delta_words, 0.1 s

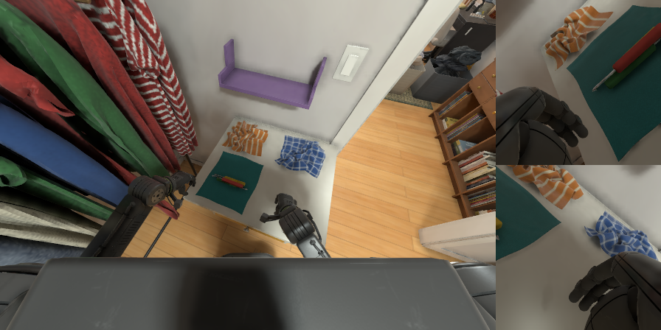R 119 609 199, -14 99 3, 25 0 97, 29, tips 12 19 104, 18 60 105, 3 61 106, -11 61 102, -23 62 92. L -221 604 272, 0 100 0, -38 1 -93, 29, tips 12 -18 105, 18 -60 105, 3 -60 105, -11 -60 102, -23 -62 92. Base. Head 0 57. Camera 1498, 1 84 54, 100 -2 0

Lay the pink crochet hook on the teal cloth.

R right 43 down 4 near 35 tipaway 0 close 1t500500500i500500500m500500500r500500500l500500500 L right 0 open 1t500500500i500500500m500501500r500500500l500500500
